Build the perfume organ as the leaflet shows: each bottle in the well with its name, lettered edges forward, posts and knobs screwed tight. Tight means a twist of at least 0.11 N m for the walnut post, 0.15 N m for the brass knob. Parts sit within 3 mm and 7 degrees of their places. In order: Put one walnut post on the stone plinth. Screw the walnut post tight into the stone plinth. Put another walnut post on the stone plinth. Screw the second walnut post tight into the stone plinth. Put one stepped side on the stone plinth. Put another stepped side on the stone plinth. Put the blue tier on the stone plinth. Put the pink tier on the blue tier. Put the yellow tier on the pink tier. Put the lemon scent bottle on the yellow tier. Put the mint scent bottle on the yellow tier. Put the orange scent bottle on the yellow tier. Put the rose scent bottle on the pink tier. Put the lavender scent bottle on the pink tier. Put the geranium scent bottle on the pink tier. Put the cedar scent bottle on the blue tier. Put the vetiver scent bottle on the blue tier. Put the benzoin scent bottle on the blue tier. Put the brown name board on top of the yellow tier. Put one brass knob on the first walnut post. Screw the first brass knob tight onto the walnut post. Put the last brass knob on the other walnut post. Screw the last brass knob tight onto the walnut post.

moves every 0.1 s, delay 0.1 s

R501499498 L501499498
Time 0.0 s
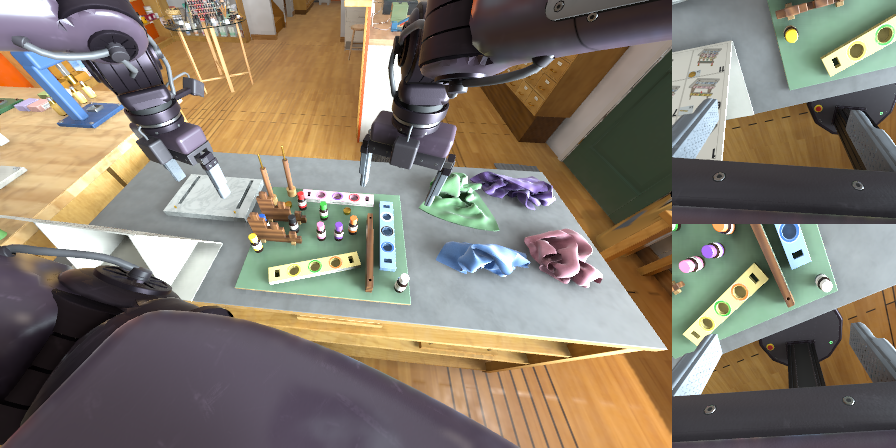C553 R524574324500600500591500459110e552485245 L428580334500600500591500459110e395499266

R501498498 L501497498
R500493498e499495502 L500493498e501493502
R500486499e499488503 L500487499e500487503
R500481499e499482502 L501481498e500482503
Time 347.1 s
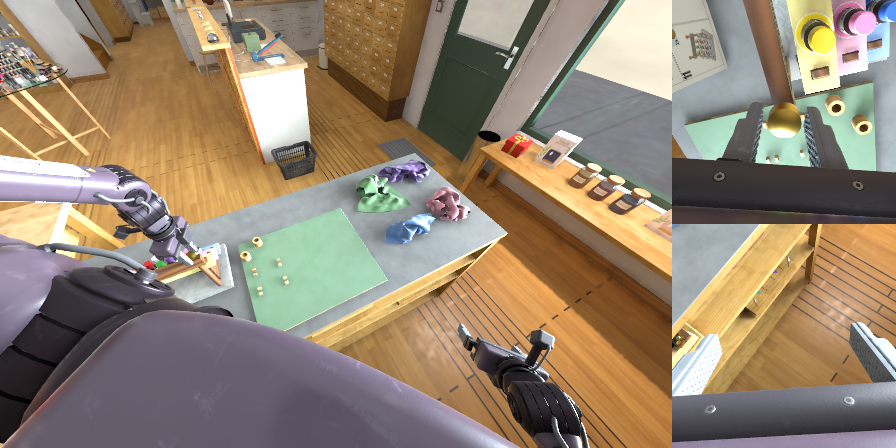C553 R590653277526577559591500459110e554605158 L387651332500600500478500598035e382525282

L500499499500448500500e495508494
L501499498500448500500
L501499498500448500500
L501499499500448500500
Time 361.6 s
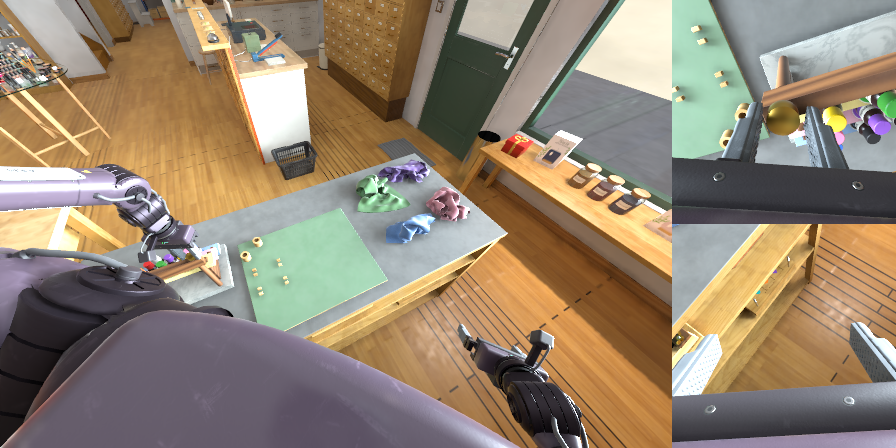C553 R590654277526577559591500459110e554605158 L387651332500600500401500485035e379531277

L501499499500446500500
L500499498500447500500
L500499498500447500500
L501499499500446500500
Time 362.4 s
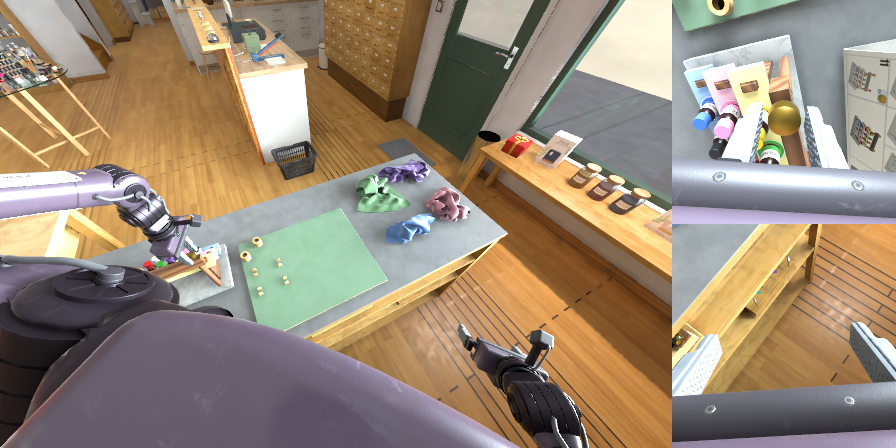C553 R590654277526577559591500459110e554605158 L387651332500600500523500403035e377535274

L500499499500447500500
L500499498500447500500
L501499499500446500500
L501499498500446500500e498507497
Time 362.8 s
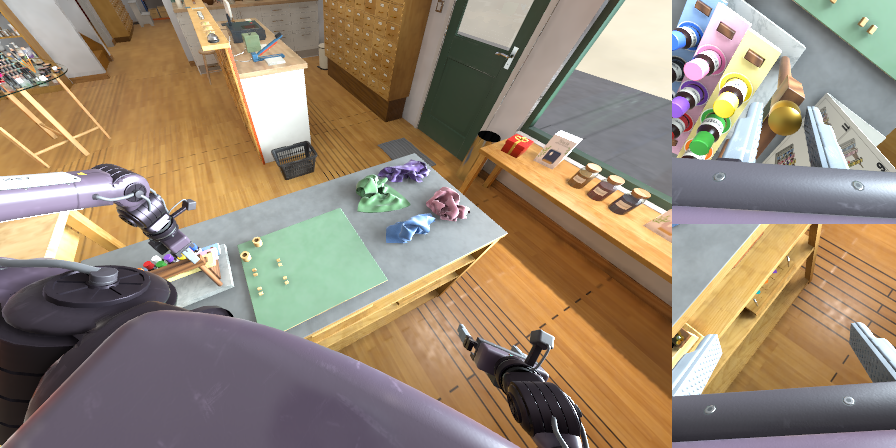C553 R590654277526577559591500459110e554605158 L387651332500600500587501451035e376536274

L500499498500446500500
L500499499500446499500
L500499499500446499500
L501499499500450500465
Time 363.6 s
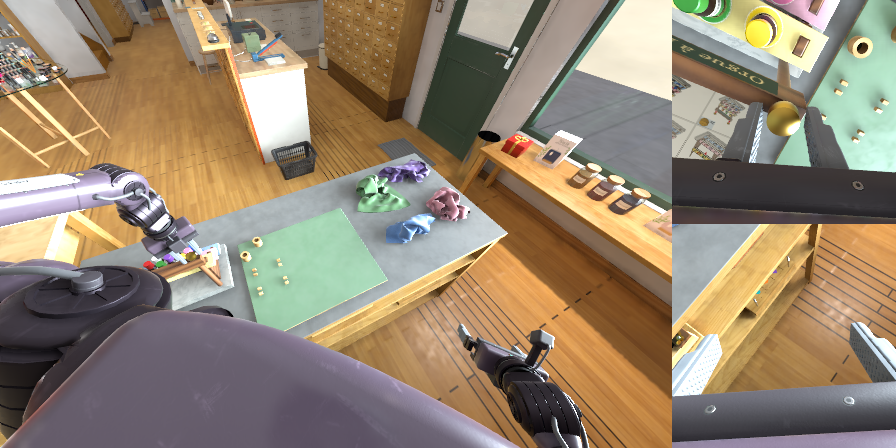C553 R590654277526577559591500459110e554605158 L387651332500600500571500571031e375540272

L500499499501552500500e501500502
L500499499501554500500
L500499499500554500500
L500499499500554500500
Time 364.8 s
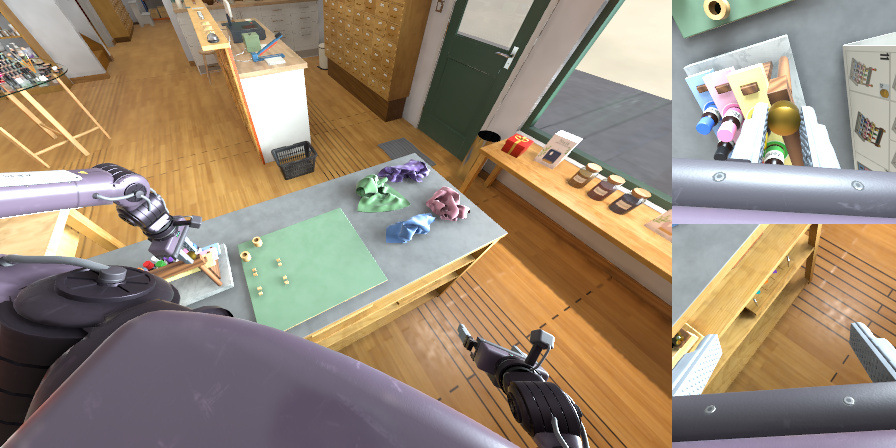C553 R590653277526577559591500459110e554605158 L387651332500600500497500400026e377534275

L500499499500554500500
L500499498501553500500
L500499498501554500500e501496501
L500499499501554500500
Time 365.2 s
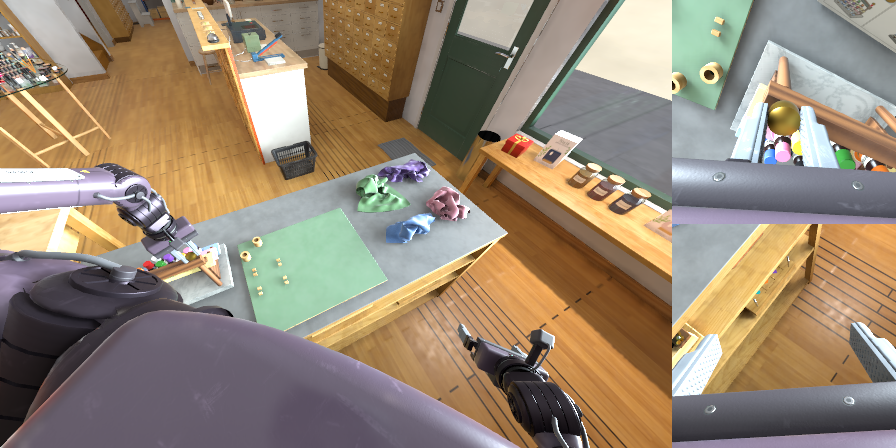C553 R590653277526577559591500459110e554605158 L387651332500600500424500435026e378532277

L500499499501554500500
L500499499501554500500
L500499499500553500500
L500499499500553500500
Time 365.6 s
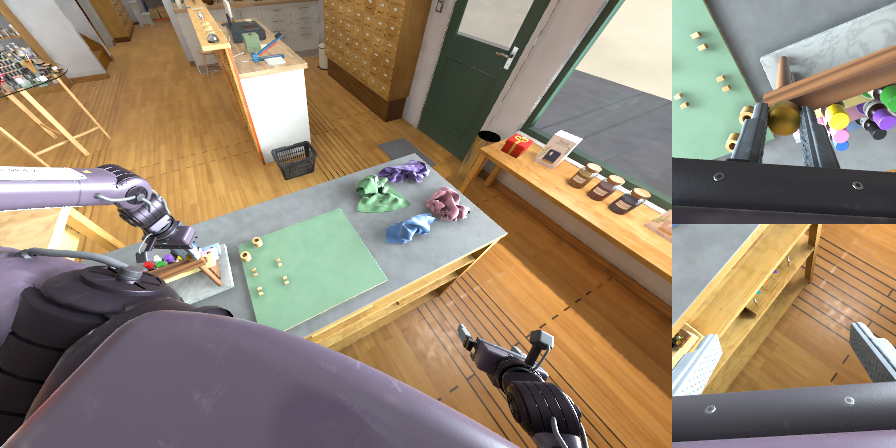C553 R590654277526577559591500459110e554605158 L387651332500600500401500512026e379530278

L500499498500554500500
L500499498500554500500
L500499498500554500500e503495503
L500498498500554500500
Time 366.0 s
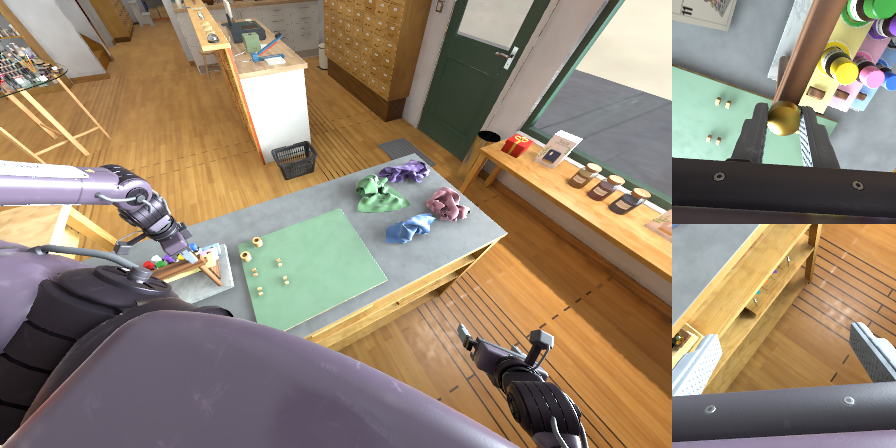C553 R590654277526577559591500459110e554605158 L387651332500600500442500581026e381527281

L500498498500553500500
L500498498500550500510
L500498498500532500509
L500498498500511500500
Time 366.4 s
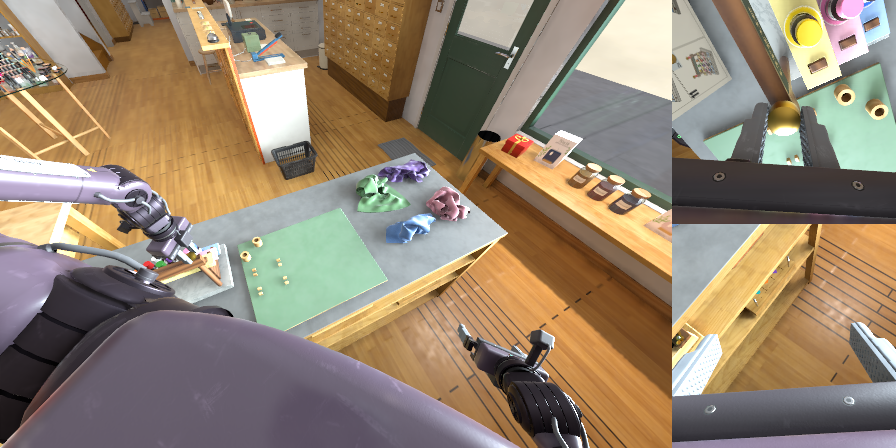C553 R590653277526577559591500459110e554605158 L387651332500600500518500598026e383524283

hold
L501499499500500500500
hold
hold
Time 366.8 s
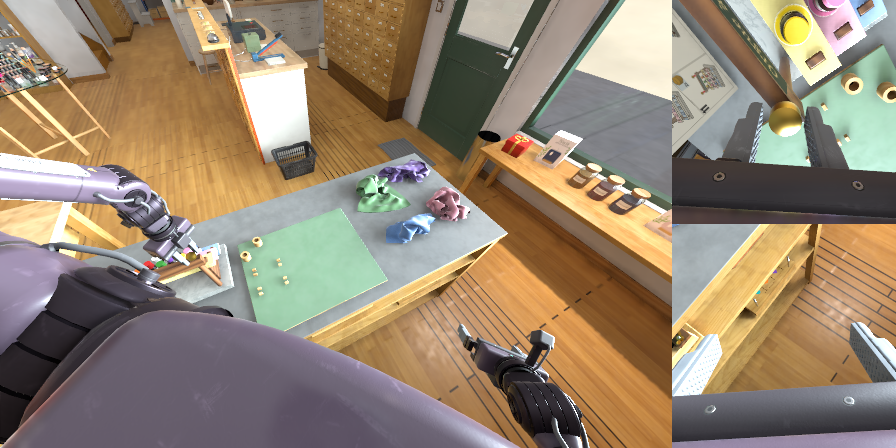C553 R590653277526577559591500459110e554605158 L387651332500600500528500596035e383524283

hold
hold
hold
hold
L500498498500478500500
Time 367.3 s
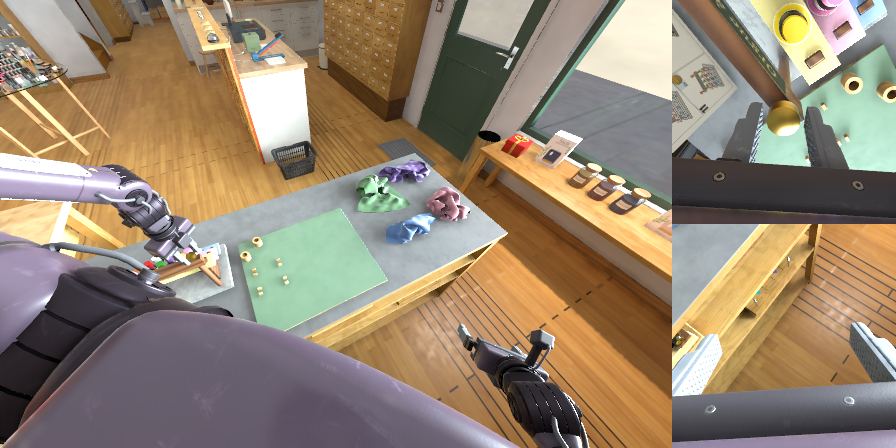C553 R590653277526577559591500459110e554605158 L387651332500600500528500596035e383524283

L500499498500457500500
L501499499500450500500
L501499499500450500500e494509493
L500499499500450500500
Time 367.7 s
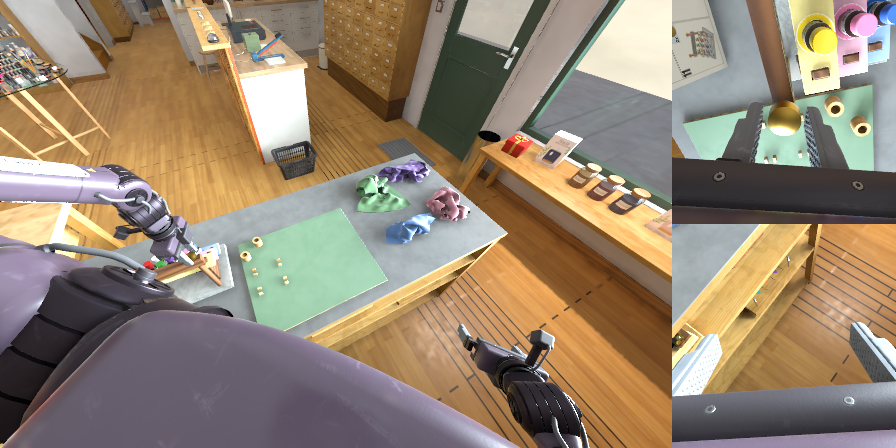C553 R590653277526577559591500459110e554605158 L387651332500600500486500599035e382525282

L500499498500449500500
L501499498500449500500
L501499499500450500500
L500499499500450500500
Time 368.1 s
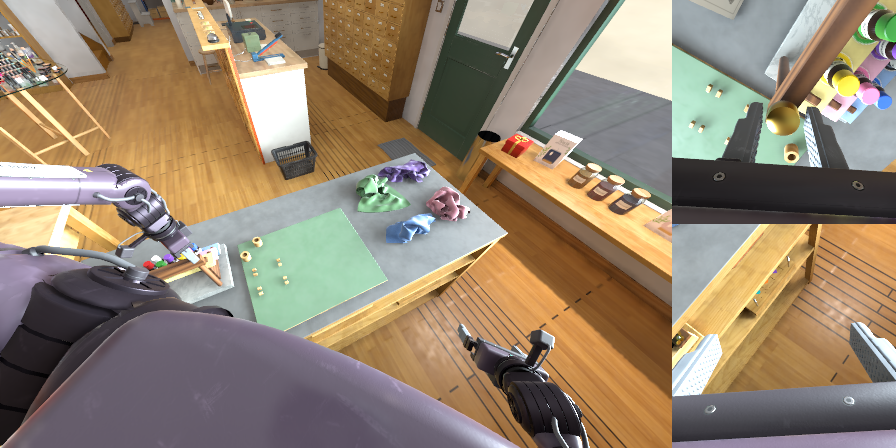C553 R590653277526577559591500459110e554605158 L387651332500600500415500552035e380528279

L501499499500449500500
L501499498500449500500
L501499498500450501500
L501499498500450500500e497507496
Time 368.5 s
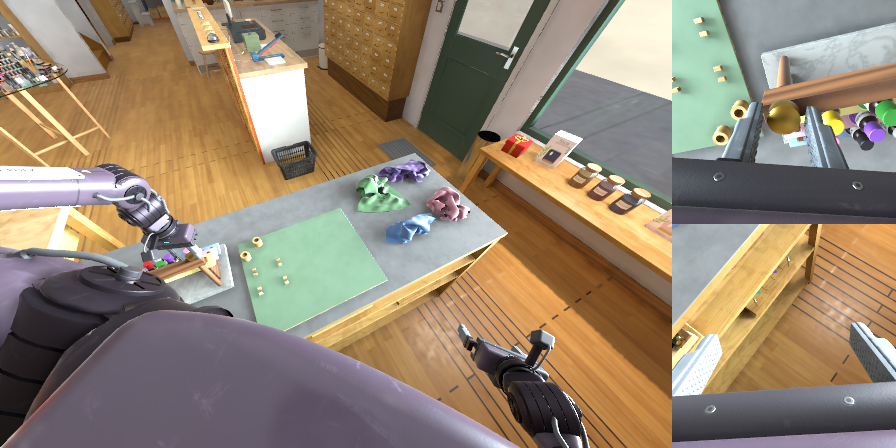C553 R590653277526577559591500459110e554605158 L387651332500600500403500477035e379530277

L501499499500449500500
L500499499500449500500
L500499499500450500500
L500499499500450500500
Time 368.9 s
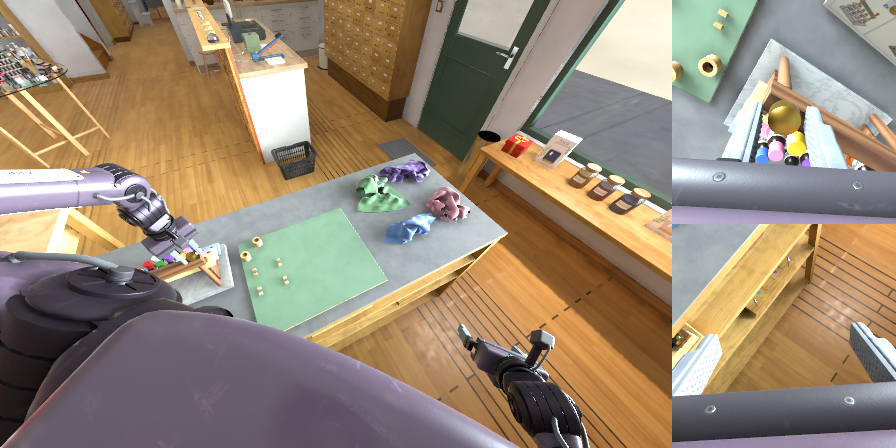C553 R590653277526577559591500459110e554605158 L387651332500600500447500415035e378533276

L501499499500450500500
L501499498500449500500
L500499498500449500500e497507495
L500499499500450500500
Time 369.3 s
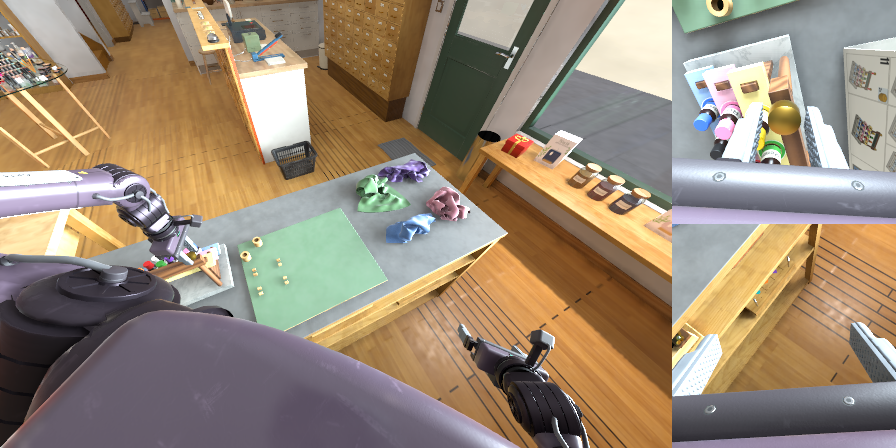C553 R590653277526577559591500459110e554605158 L387651332500600500521500402035e377534275

L501499499500450500500
L501499499500449500500
L501499498500449500500
L500499498500450500500
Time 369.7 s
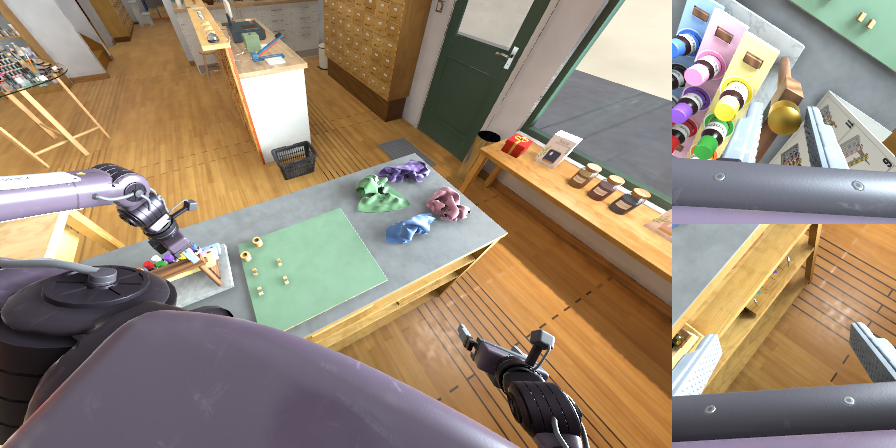C553 R590653277526577559591500459110e554605158 L387651332500600500584500446035e376537273

L500499499500450500500
L501499499500449500500
L501499498500453500465
L500499499500471500500
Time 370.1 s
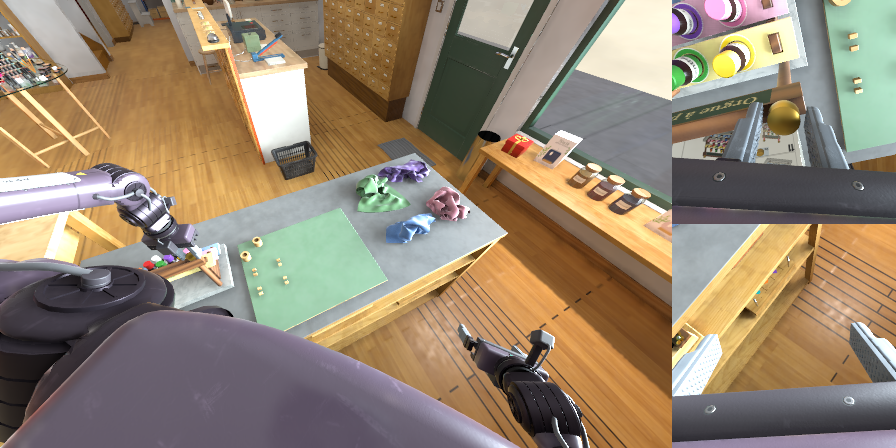C553 R590653277526577559591500459110e554605158 L387651332499600500598501520035e376538273

L500499499500493500500
L501499499500519500500e499501498
L501499499501540500500
L500499498500549500500
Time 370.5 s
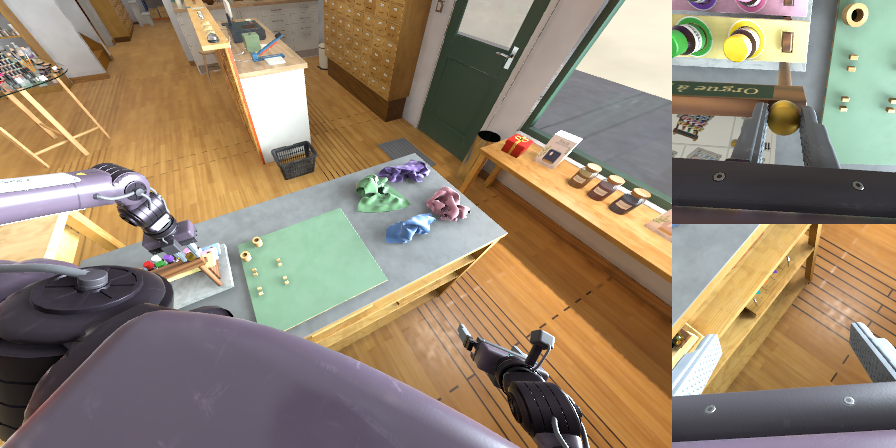C553 R590653277526577559591500459110e554605158 L387651332499600500595501532026e376539273

L500499498500551500500
L500499498500551500500
L500499498500551500500
L500499498500551500500
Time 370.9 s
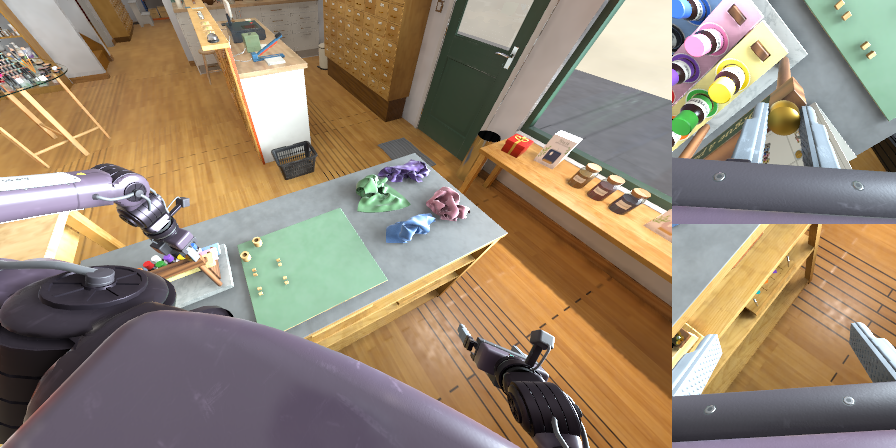C553 R590653277526577559591500459110e554605158 L387651332500600500591500457026e376537273

L500499498500550500500e501499502
L500499499500550500500
L500499499500551500500
L500499498500551500500
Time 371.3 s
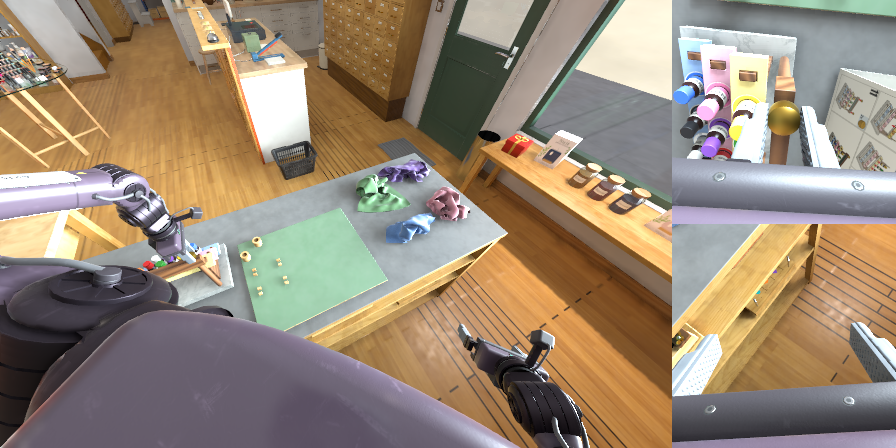C553 R590653277526577559591500459110e554605158 L387651332500600500535500406026e377535274

L500499498500551500500
L500499499500551500500
L500499499500550500500
L500499499500550501500e501498502
